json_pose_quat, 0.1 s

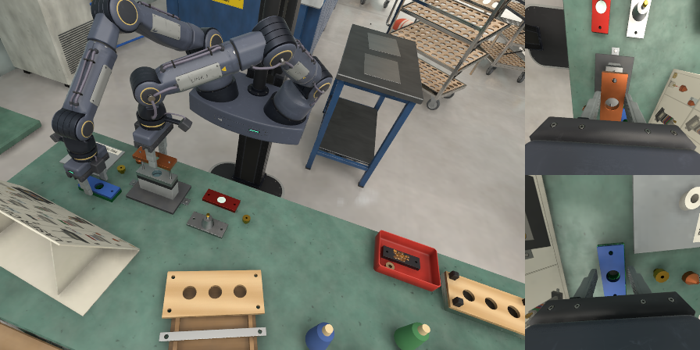R 593 -300 831, 0 0 -100, -100 1 0, 56. L 523 -122 961, 0 0 -100, 100 1 0, 42. Base. Camera 1032 253 1576, -68 -10 -73, -30 94 16
{"right": {"position": [0.593, -0.300, 0.831], "rotation": [0.001, 0.702, -0.712, 0.000], "gripper": 0.056}, "left": {"position": [0.523, -0.122, 0.961], "rotation": [0.002, -0.704, -0.710, 0.001], "gripper": 0.042}, "base": [0.000, 0.000, 0.000]}

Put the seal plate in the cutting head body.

{"right": {"position": [0.593, -0.300, 0.829]}, "left": {"position": [0.523, -0.121, 0.956], "rotation": [0.002, -0.703, -0.711, 0.002], "gripper": 0.032}}
